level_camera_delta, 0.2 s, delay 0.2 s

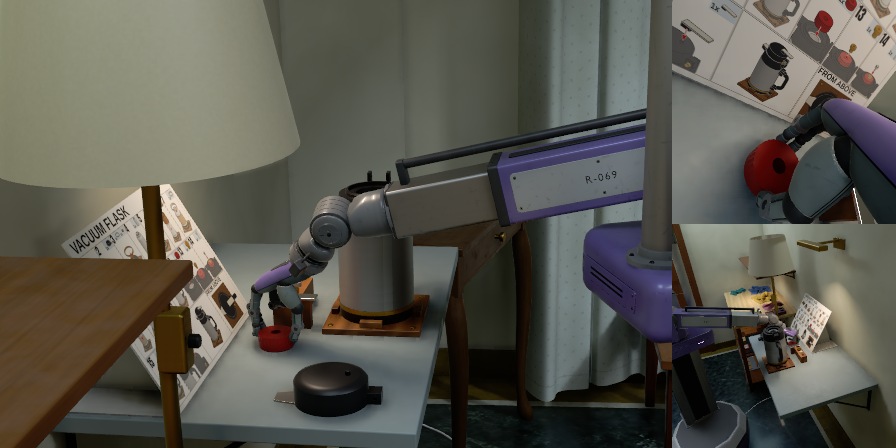R -129 666 1642, -1 100 1, -86 -1 50, 53, tips 15 13 122, 24 81 123, 6 80 123, -8 29 71, -17 30 62. Base. Camera 694, -1 28 96, 100 4 0

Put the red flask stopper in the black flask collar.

R500470501500495500485t500514498i500495500m500490498r500499495l501500497 B500500500
